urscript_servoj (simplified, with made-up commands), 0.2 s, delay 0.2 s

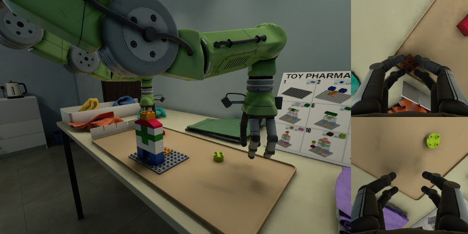R joints 9 5 44 50 137 123 87, 550 -272 837, 0 0 -100, 75 66 0, 54, tips 18 -35 146, 18 35 146, -18 35 146, -18 -35 146. L joints 11 16 36 35 34 -106 63, 579 293 791, -1 0 -100, -76 -65 0, 18, tips 19 17 146, 18 -17 147, -18 -16 147, -18 18 146. Torso joints 742. Base. Camera 118 -455 1031, 63 74 -24, 75 -66 -3
right: servoj([0.1565, 0.0890, 0.7714, 0.8670, 2.3981, 2.1381, 1.5261])
right: rq_move(145)
right: set_thumb([0.018, -0.035, 0.146])
right: set_index([0.018, 0.035, 0.146])
right: set_middle([-0.018, 0.035, 0.146])
right: set_ring([-0.018, -0.035, 0.146])
left: servoj([0.1895, 0.2874, 0.6277, 0.6160, 0.5903, -1.8586, 1.1031])
left: rq_move(219)
left: set_thumb([0.019, 0.017, 0.146])
left: set_index([0.018, -0.017, 0.147])
left: set_middle([-0.018, -0.016, 0.147])
left: set_ring([-0.018, 0.018, 0.146])
set_torso([0.742])
set_base([0.000, 0.000, 0.0000])

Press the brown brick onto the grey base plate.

right: rq_move(147)
left: servoj([0.1892, 0.2945, 0.6120, 0.6113, 0.5802, -1.8378, 1.0932])
left: rq_move(237)
left: set_thumb([0.019, 0.013, 0.146])
left: set_index([0.018, -0.013, 0.147])
left: set_middle([-0.018, -0.010, 0.146])
left: set_ring([-0.018, 0.011, 0.146])
set_base([0.000, 0.000, 0.0002])
